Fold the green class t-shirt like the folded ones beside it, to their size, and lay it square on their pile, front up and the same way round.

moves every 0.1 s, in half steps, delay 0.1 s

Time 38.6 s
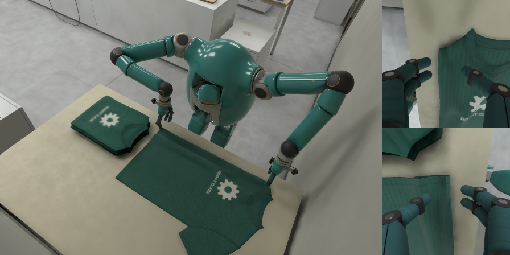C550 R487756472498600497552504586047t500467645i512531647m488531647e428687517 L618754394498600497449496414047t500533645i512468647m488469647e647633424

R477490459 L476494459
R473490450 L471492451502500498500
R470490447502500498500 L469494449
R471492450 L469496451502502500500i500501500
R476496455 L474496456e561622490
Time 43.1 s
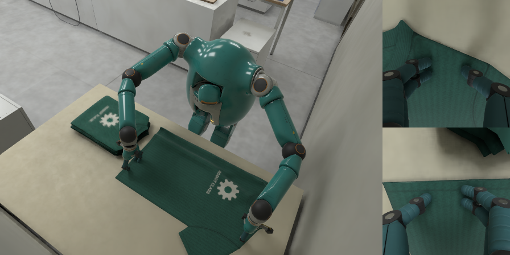C550 R454771415500600501551500586046t500468645i512531646m488531646e447695487 L584769337500600500449500414046t500532645i512469646m488469646e627705397

R501506504t500505500m500495500
R501506504t500505500i500495500m500495500 L503506505t500495500i500504500m500504500
R503506505t500505500i500495500m500495500 L503506505t500495500i500504500m500504500
R503506505t500505500m500495500 L503506505t500495500i500504501m500504501
R503506505t500505500i500496500m500495500 L503506507t500495500i500504501m500504501
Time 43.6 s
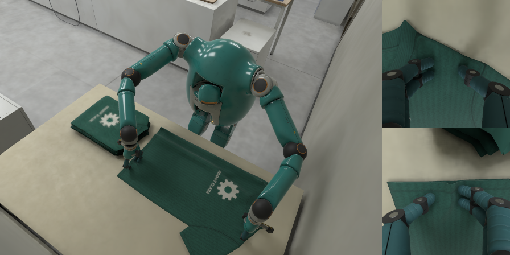C550 R454771416500600500551500586033t500475645i512525646m488525646e446695488 L585769338500600500449500414035t500526645i512474646m488474646e629705398

R503506505t500505500i500496500m500496500 L505506507t500495500i500504500m500504500
R503506505t500505500i500496500m500496500 L503506507t500495500i500504500m500505500
R503506505t500505500i500496500m500496500 L503506505t500495500i500504500m500504500
R503506507t500505500i500496501m500496501 L503506505t500495500m500504501
R503506507t500505500i500496501 L505506505t500495500i500503501m500504501
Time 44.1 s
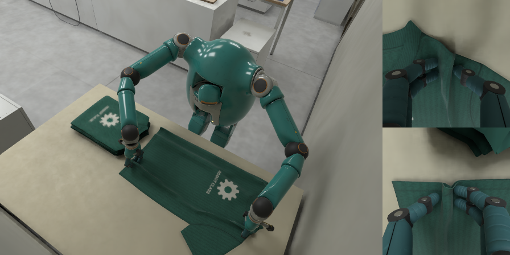C550 R455771417500600500551500586022t500481645i512520646m488520646e445695489 L586769339500600500449500414022t500520645i512480646m488480646e630705399

R503508507t500505500i500496501m500496501 L505506507t500495500i500503501m500504501
R503508507t500505500i500495500m500496500 L505506507t500495500i500503501m500504500
R503508507t500505500i500495500m500496500 L503508505t500495500i500504500m500504500
R503508507t500505500i500495500m500496500 L503508505t500495500i500504501m500504501
R503506507t500505500i500496500m500496500 L503506505t500495500m500504501
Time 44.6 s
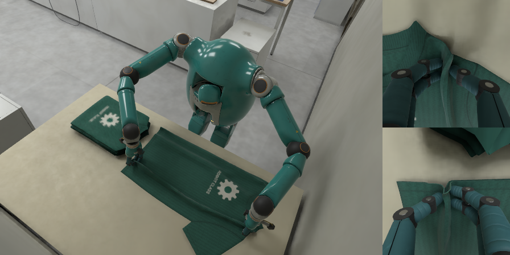C550 R456771419500600500551501586007t500488646i512512646m488513646e444695490 L587769341500600500449500414008t500512646i512487646m488487646e633704399

Rt500505500i500495500m500496501 L503506505t500495500i500503501m500504501
Rt500506499i500495500m500496500 L502508502t500494499i500504500m500505500
R500508502t500500499i500495500m500495500 Lt500498499i500505500m500505500
Ri500494499m500494499 Li500505500m500506500
Ri500498499 L500508500i500506500m500501500
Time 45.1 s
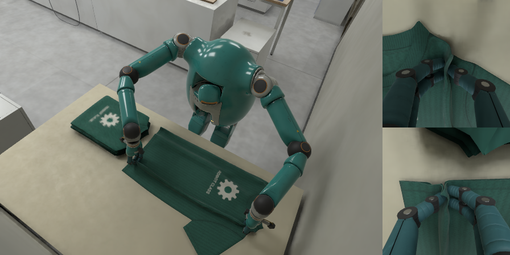C550 R456770419500600499551501586001t500491646i512509647m488510647e443695491 L587769341500600499449499414002t500510647i512490647m488491647e633704400

Rm500494500 Lt500491496i500505498m500505498
Rt500501500 Lt500478489i500514493m500514493
Rt500506498i500495498m500496498 Lt500468480i500522487m500523487
Rt500519491i500485494m500487493 Lt500465478i500525486m500525486
R500506500t500529482i500477488m500478487 L502504500t500466478
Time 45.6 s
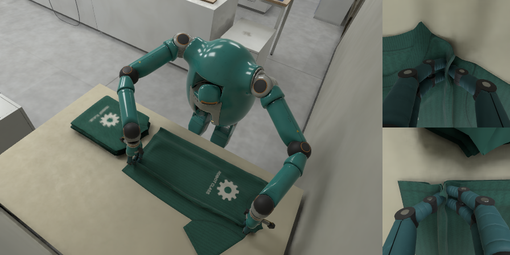C550 R456771419500600500551500586000t500489646i512507646m488506647e443695491 L587769341500600500449500414000t500510646i512493646m488493646e633704400

R501500504t500532479i500475485m500475485 L504500503i500524487
R502492509502502500500i500475486m500476486 L505492507
R504482513t500531480 L508482512
R509472518i500477487 L511472516
R512468523 L514466521
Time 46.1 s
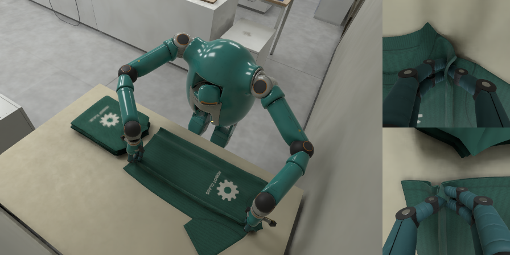C550 R457767422499600500551500586000t500492644i512504645m488504646e441693493 L589766344500600499449500414000t500510646i512493646m488493646e637702401

R515466525500500498500 L515464525502500500500
R515466527 L515466527
R515468525 L515468525
R514474521 L514474521
R511480518 L511480516
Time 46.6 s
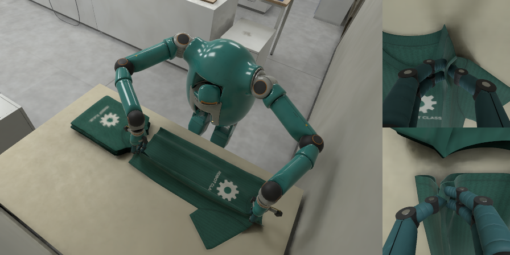C550 R461758428500600500551500586000t500492644i512504645m488504646e437689497 L592757350500600500449500414000t500510646i512493646m488493646e644696403

R508488514 L508488512
R505492507 L505492507
hold
hold
hold
hold
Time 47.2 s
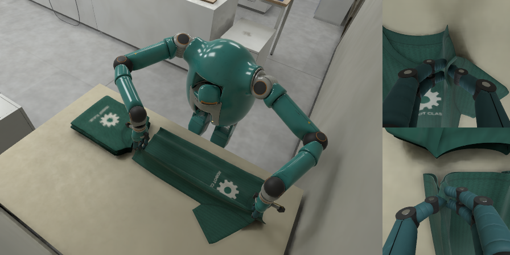C550 R463755430500600500551500586000t500492644i512504645m488504646e436687499 L594754352500600500449500414000t500510646i512493646m488493646e647693404

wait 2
R502496502 L502496502
R503490507 L503490507
R506482511 L506482509
R508476514 L508474514
R511468518 L511468518
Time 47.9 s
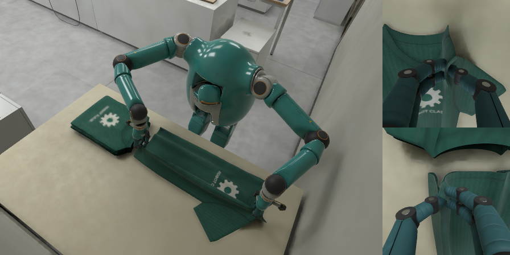C550 R464751432500600500551500586000t500492644i512504645m488505646e435685501 L595750354500600500449500414000t500510646i512493646m488493646e649690405

R512464521 L512464521
R514464523 L514462523
R513464525502500498500 L514462523
R513462525 L514462523
R514462523e493474513 L514462523
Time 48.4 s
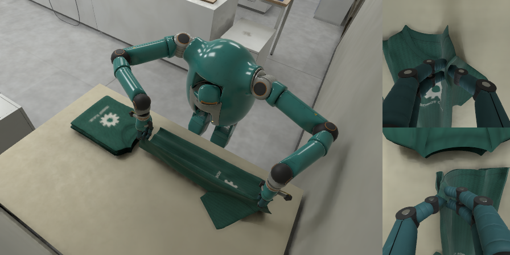C550 R467741439500600500551500586000t500492644i512504645m488505646e433680505 L598740360500600500449500414000t500510646i512493646m488493646e655681409

R516466523e494474511 L516464523
R515464525 L515464525
R515466527 L515466525
R515464527 L515464525
R517466526 L517466528
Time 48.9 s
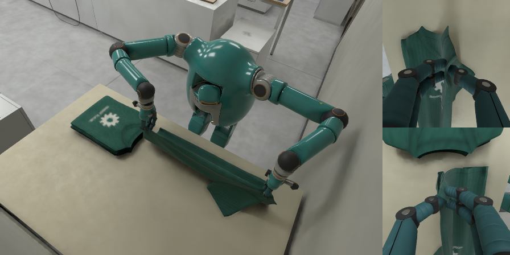C550 R471731445500600500551500586000t500492644i512504645m488505646e431674508 L602730367500600500449500414000t500510646i512493646m488493646e659665416

R517466528 L515466527e476368540
R515466527 L513466529
R515466527 L517464528
R517468528 L519468526
R519468530 L519468528
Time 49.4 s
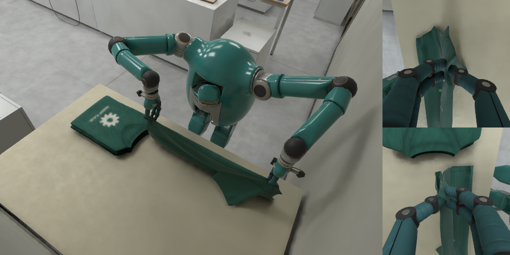C550 R476722453500600500551500586000t500492644i512504645m488505646e430668512 L607721375500600500449500414000t500510646i512493646m488493646e653636427

R519468530 L519468530
R519468530 L519468530
R519470530 L519468530
R517470530 L517470530e506482540
R515474527 L515474525e516496532
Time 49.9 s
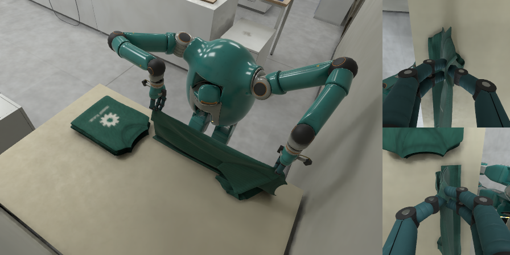C550 R481713461500600500551500586000t500492644i512504645m488505646e430663515 L612712383500600500449499414000t500510646i512493646m488493646e653626439

R514478523 L514478523e519504526
R511484516 L511484516500500498500e517506518
R506490509 L506492511e511506508
R503494505
L502498500
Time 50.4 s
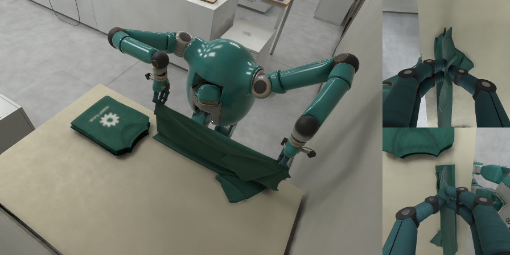C550 R483709465500600500551500586000t500492644i512504645m488505646e430661516 L614709387500600500449500414000t500510646i512493646m488493646e656627444

hold
hold
hold
hold
hold
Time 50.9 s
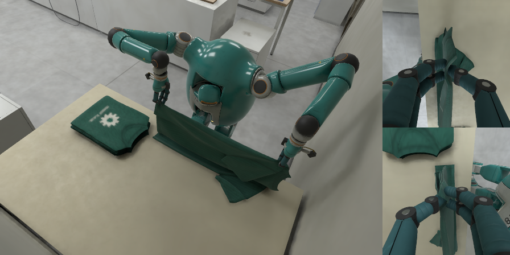C550 R483709465500600500551500586000t500492644i512504645m488505646e430661516 L614709387500600500449500414000t500510646i512493646m488493646e656627444

hold
hold
hold
hold
hold
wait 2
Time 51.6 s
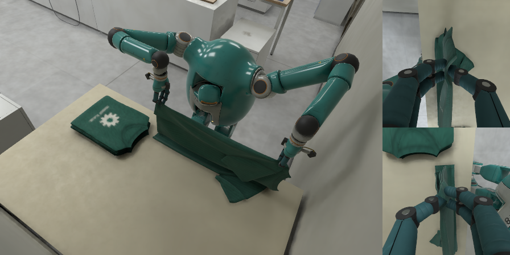C550 R483709465500600500551500586000t500492644i512504645m488505646e430661516 L614709387500600500449500414000t500510646i512493646m488493646e656627444

hold
hold
R498504498 L498504498
R495510495 L497510495
R494518491 L496516489
R492524486 L492522486
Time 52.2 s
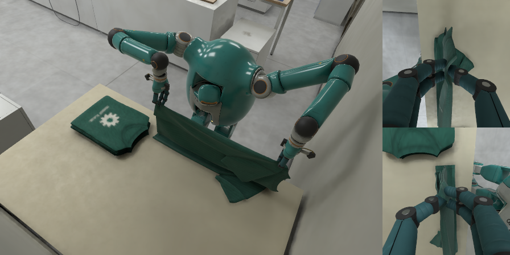C550 R483712464500600500551500586000t500492644i512504645m488505646e430662516 L614711386500600500449500414000t500510646i512493646m488493646e656628442

R489530482 L489530482500498502500
R486534479 L488534479
R486534477 L488534477500500500500
R484534477 L487532475
R485534475 L487534475
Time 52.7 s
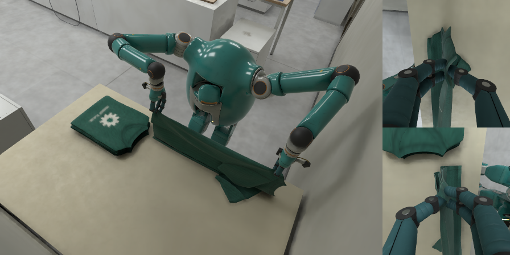C550 R479721458500600501551499586000t500492644i512504645m488505646e430668514 L610719380500600500449500414000t500510646i512493646m488493646e657635432

R485534475e502514492 L485534475
R485532475 L485532475
R483532472 L485534475
R483532472 L485534473
R483532472 L483532472
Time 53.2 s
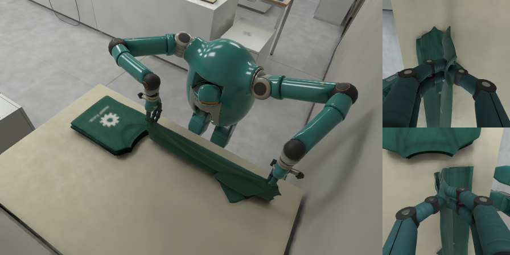C550 R475730451500600501551499586000t500492644i512504645m488505646e430673511 L606729373500600500449500414000t500510646i512493646m488493646e658649422

R483532472 L483532472
R485532475 L483532472
R483532472 L483530470
R483532472 L483530472
R483530472 L483532472498500500500
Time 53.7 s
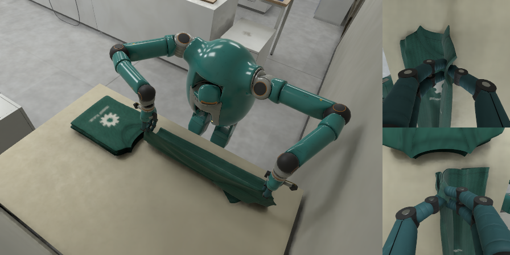C550 R470739443500600501551499586000t500492644i512504645m488505646e432678507 L601737365500600501449500414000t500510646i512493646m488493646e657667413

R483530472 L483532472
R483532472 L483532472
R483532472 L483532472
R483532472 L483532472
R481532472 L485532473
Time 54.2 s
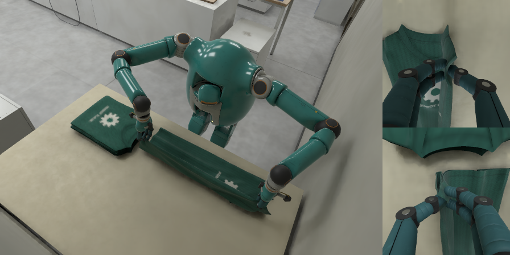C550 R466748436500600501551499586000t500492644i512504645m488505646e434683503 L597746358500600500449500414000t500510646i512493646m488493646e652680407

R483530472498500500500 L483532470
R483530472 L483532472
R483530472 L483530472
R483530472e512508482 L485530473
R483530472 L485532473
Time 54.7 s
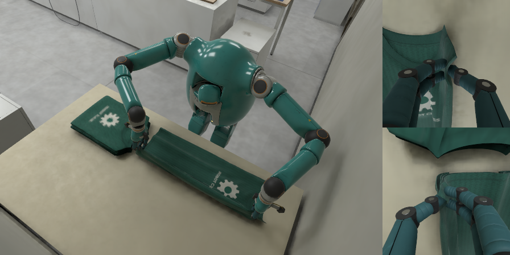C550 R462755429501600501551499586000t500492644i512504645m488505646e436687499 L593754351500600500449500414000t500510646i512493646m488493646e646688403

R483530472 L483530470
R483530472 L483530470
R483530472 L483530472
R485526475498500502500 L486526477
R488522479 L488522479
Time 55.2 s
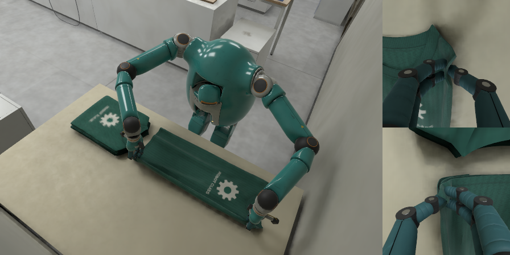C550 R457764421501600500551499586000t500492644i512504645m488505646e441692492 L588763342500600500449500414000t500510646i512493646m488493646e636696399

R491514486 L491516484
R494510491 L494510489
hold
R500502498
hold
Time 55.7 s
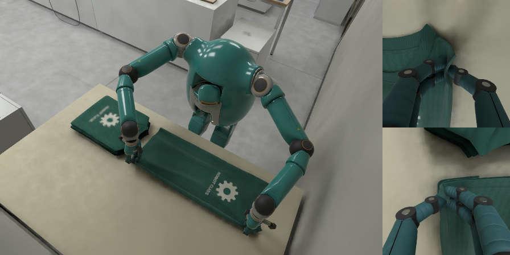C550 R456767418501600500551500586000t500492644i512504645m488505646e443693491 L586766340500600500449500414000t500510646i512493646m488493646e633698398

R500500500
hold
hold
hold
R498498500
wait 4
R498500498t500523485i500483491m500483490 L498500498t500472483i500518490m500519490
R499500496t500502496i500504499m500504498 Lt500495495i500497498m500498498
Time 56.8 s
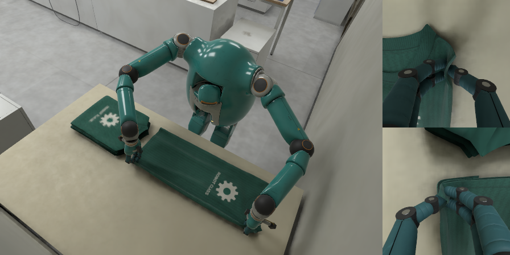C550 R455767418501600500551500586000t500492644i512505645m488505646e443693491 L586766340500600500449500414000t500510646i512493646m488493646e633698398

R499500494t500477501i500526501m500525501 L497500495t500521500i500476501m500476501
R497498495t500470502i500531502m500531502 L497500495t500529500i500472501m500473501
R497498495t500470502i500530501m500530501 L496500497500502500500t500531501i500472501m500471500
R499498496500500502500t500485500i500516500m500516500 L496500497t500516500i500485500m500485500
R499500496t500495500i500506500 Lt500505500i500494500
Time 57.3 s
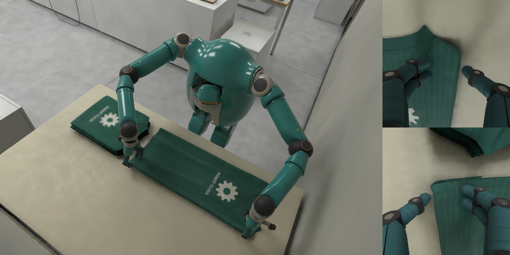C550 R455766417500600500551500586058t500461645i512537647m488536647e444693489 L586766339500600500449500414058t500539645i512464647m488463647e631698397

R498498498i500501500 L498498498m500499500
R496496497 L499496496t500499500
R497494495 L497494495
R499492496 L498492498
R500490498 L498490498
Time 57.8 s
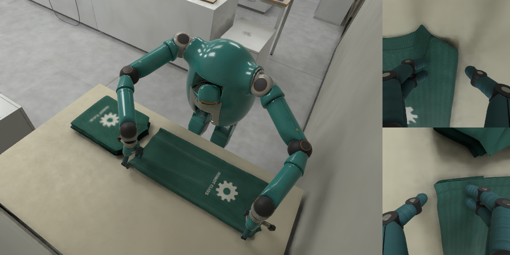C550 R454765416500600500551500586060t500461646i512538647m488538647e445692489 L585764338500600500449500414059t500539646i512462647m488462647e631698397

R500488498 L498488498
R500486500 L500486498
R500482500 L500482500
R500478500 L500478502
R500474502 L502474502
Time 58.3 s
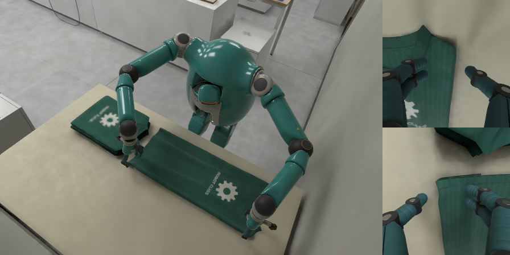C550 R454761416500600500551500586060t500461646i512538647m488538647e444691489 L585761338500600500449500414059t500539646i512462647m488462647e631697397

R501472504 L502472502
R503468505 L502468502
R504470503 L504470503
R502480502 L502480502
hold
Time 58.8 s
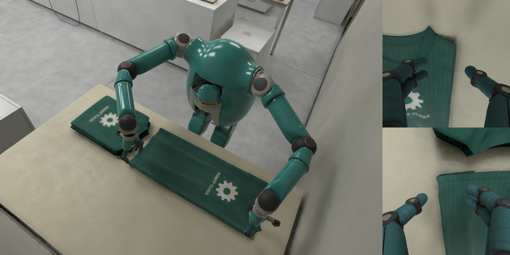C550 R454754417500600500551501586060t500461646i512538647m488538647e443687490 L586753339500600500449500414059t500539646i512462647m488462647e633693397

hold
hold
R508500502502504500500 L495500503502504500500
R519500506502508500500 L489500506502508500500
R533500510500514500500 L481500513500514500500
R544498515500518500500e495494503 L474498517498518500500
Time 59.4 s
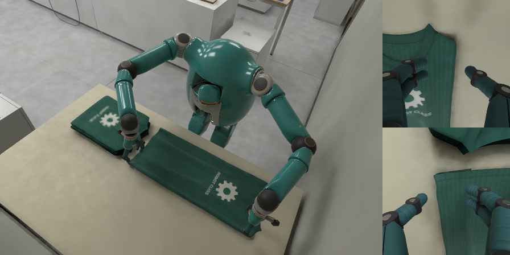C550 R457753418499600501555500584060t500461646i512538647m488538647e442687490 L584753340500600501445501416059t500539646i512462647m488462647e632693396

R556498517500524498500 L467498524500524500500
R566498519500528498500 L462500527500528500500
R568500517500530500500 L458500528500530502500
R570500518500530500500 L458500528500530502500
R568500517500530500500 L458500528500530500500
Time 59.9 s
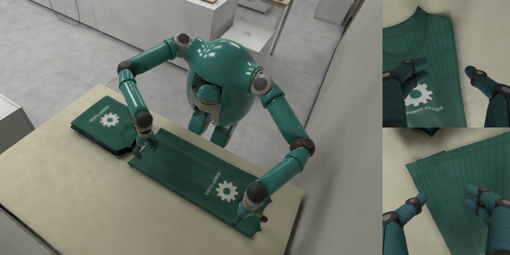C550 R474753422500600500574500567060t500461646i512538647m488538647e443687489 L574752346499600500426499433059t500539646i512462647m488462647e630694396

R564498515500530500500 L458498526500530500500
R567500513502530498500 L458498526500530500500
R567500513502530498500 L460500529500528500500
R565500511500530500500 L458500528502530500500
R563498510500530500500 L458498528502530500500
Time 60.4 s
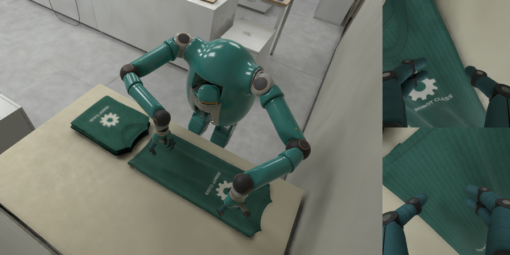C550 R490752426500600501588500547060t500461646i512538647m488538647e447688485 L564752353500600500412500453059t500539646i512462647m488462647e626695394

R562500508500530500500 L458500528500530500500
R562500506500530500500e527500477 L460500527500528500500
R562500506500528500500 L460500527500528500500
R562500506500528500500 L460500527500530502500
R560502506500530500500 L458500528500530502500
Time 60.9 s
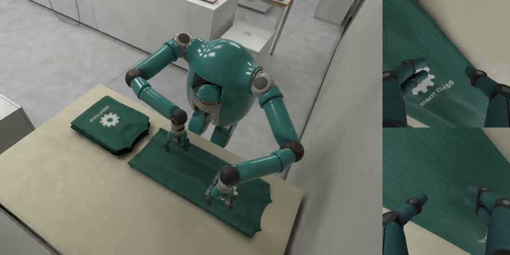C550 R509752428500600501598500518060t500461646i512538647m488538647e456690477 L551752362500600500402500482059t500539646i512462647m488462647e618697393

R558500503500530500500 L460498529500530500500
R559500501500530500500 L460500529500530500500
R559500499500530500500 L460500527500528500500
R557500499498530500500 L460500529500528500500
R555502499498528500500 L460502527500530500500
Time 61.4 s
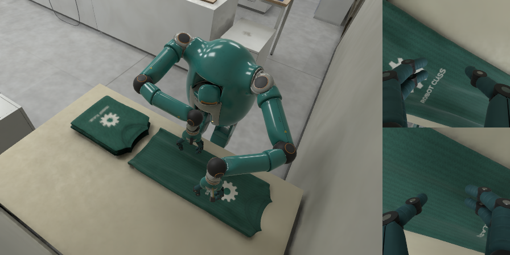C550 R524752428500600501600500491060t500461646i512538647m488538647e464691472 L541752369500600500400500508059t500539646i512462647m488462647e612698392

R556510497500528500500 L458510528500530500500
R556520495500528500500 L458518528500528500500
R554532494500528500500 L460528527500528502500
R553538492498528500500 L460534527500528502500
R546536493498526500500 L467536524500524500500
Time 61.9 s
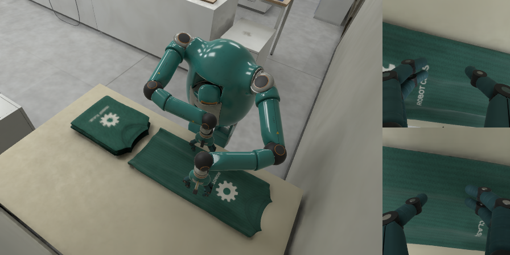C550 R541757427500600501593501462060t500461646i512538647m488538647e479697466 L529757377500600500407500538059t500539646i512462647m488462647e601702392

R538530493498520500500 L472530519500520500500
R525524495500514500500 L479522514500514500500
R517514497500510500500 L486512509500510500500
R509506498 L493506505
hold
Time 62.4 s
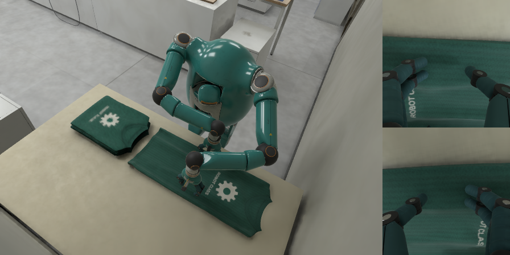C550 R549763426500600501586501449060t500461646i512538647m488538647e486700465 L523763381500600500414500551059t500539646i512462647m488462647e597704393

hold
hold
R500504500 L502504500
R500508500 L502508500
R500514502 L500514500
R500518502498500500500 L500516500
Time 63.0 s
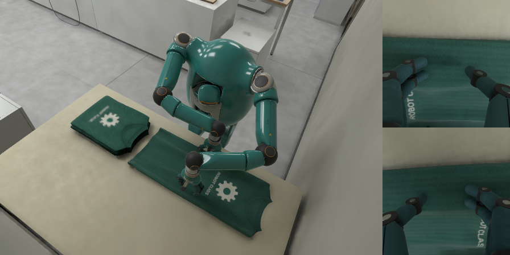C550 R549764425500600501586500449060t500461646i512538647m488538647e486700465 L523764381500600500414500551059t500539646i512462647m488462647e597705393

R500516502 L500514502
R500510502 L500510500500500502500
R500504500
hold
hold
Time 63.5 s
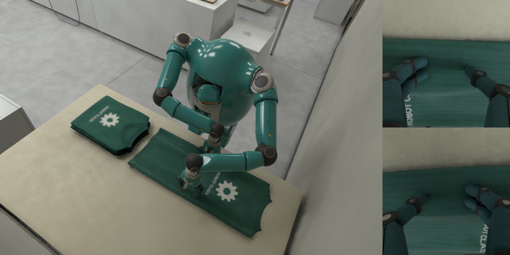C550 R549768426500600500586500449060t500461646i512538647m488538647e486702466 L523767382499600500414499551059t500539646i512462647m488462647e597706394

R500500500
hold
R500504500 L500502500
R500506500 L500506500
R500506500 L500510500
R500506500 L500508500
R500508500 L500508502
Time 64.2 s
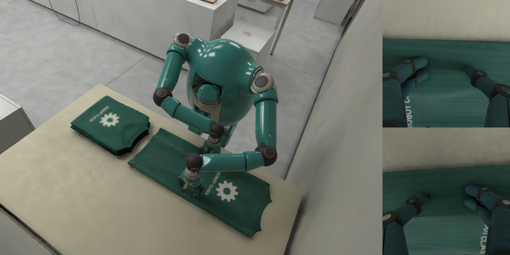C550 R549769426500600500586500449060t500461646i512538647m488538647e486703466 L523768381499600500414499551059t500539646i512462647m488462647e597707394

R500508500 L500508500
Rt500501500 L500510500
hold
hold
hold
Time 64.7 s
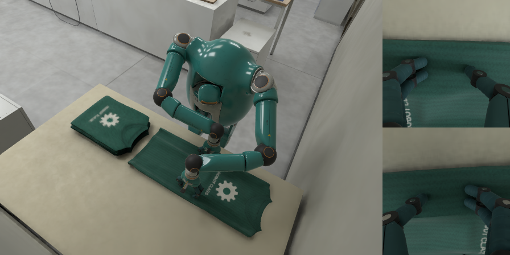C550 R549769426501600499586499449059t500461646i512537646m488537646e486703466 L523769382499600499414500551060t500539646i512462647m488462646e596707394

hold
Ri500501501
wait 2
Rt500505499i500495500m500495500 Lt500495500i500505500m500505500
Rt500505500
Rt500505500i500495500 Lt500495500
Rt500505500i500495500m500495500 Lt500495500i500505500m500505500
Rt500505500i500495500 L500506502t500495500i500505500
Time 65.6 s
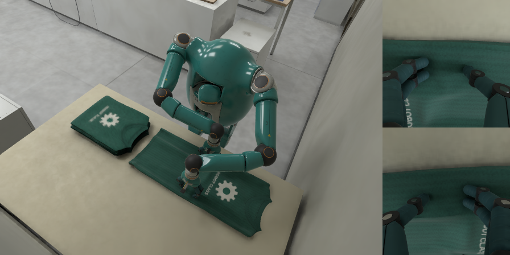C550 R549769426501600499586499449053t500464645i512534646m488534646e486703466 L523769381500600499414500551053t500535646i512465646m488465646e596707394

Rt500505500i500495500m500495500 Lt500495500m500505500
Rt500505500i500495500 Lt500495499i500505500
Rt500505500i500495500m500495500 Lt500495499i500505500m500504500
Rt500505500 Lt500495500m500504500
Rt500505500i500495500m500495500 L500508500t500496500i500505500m500504500
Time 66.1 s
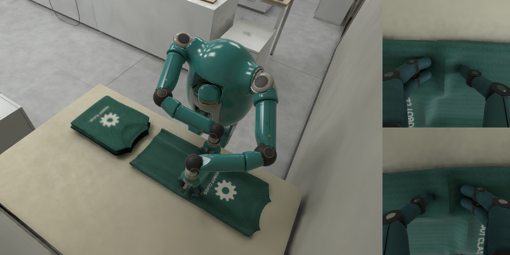C550 R549769426501600499586499449044t500469646i512530646m488530646e486703466 L523769382499600500414500551044t500530645i512469646m488468646e596707394

Rt500505500 Lt500496500m500504500
Rt500505500i500495500m500496500 Lt500495500i500505500m500504500
Rt500505500m500496500 Lm500504500
Rt500505500i500496500m500496500 Lt500495500i500504500
Rt500505500i500496500m500496500 Lt500495500i500504500m500498500
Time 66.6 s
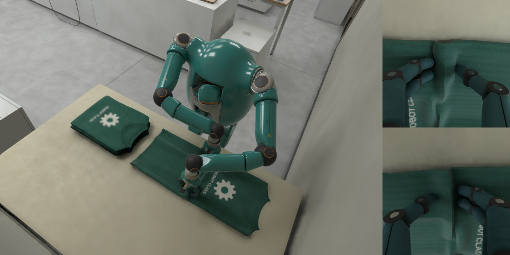C550 R549769426501600499586499449033t500475646i512526646m488526646e486703466 L523769381499600499414500551034t500524645i512473646m488472646e596707394

Rt500505500i500496501m500496501 Lt500495500i500504500
Rt500506499i500496500m500496500 Lt500495500i500504500m500498501
Rt500506500i500495500m500495500 Lt500495500i500504500
Rt500506500i500495500m500495500 L502508500t500495500i500504500
Rt500505500i500495500m500495500 Lt500495500i500504500
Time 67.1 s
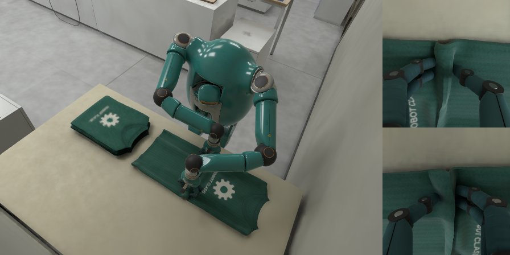C550 R549769426501600499586499449023t500482646i512522647m488522647e486703466 L522769382499600500414499551026t500517646i512476646m488472646e597707394

Rt500506500i500495500m500495500 L502510500t500495500i500499500
Rt500506500i500495500m500495500 Lt500495500i500499500
Rt500506500i500495500m500495500 L502508500t500495500
Rt500507499i500495500m500495500 Lt500494499
Rt500505499i500495500m500494500 Lt500494499
